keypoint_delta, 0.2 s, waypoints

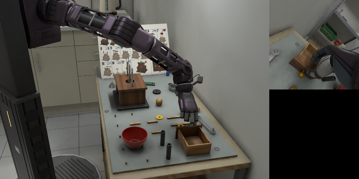R 207 572 829, 0 100 0, 18 0 -98, 22, tips 13 22 104, 20 57 106, 5 57 105, -9 34 55, -18 32 50. Base. Camera 656, 0 46 89, 100 0 0

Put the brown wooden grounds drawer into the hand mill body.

R504500501498500504500500495t500500500i500500500m500500499r500500500l500500500 B500500500
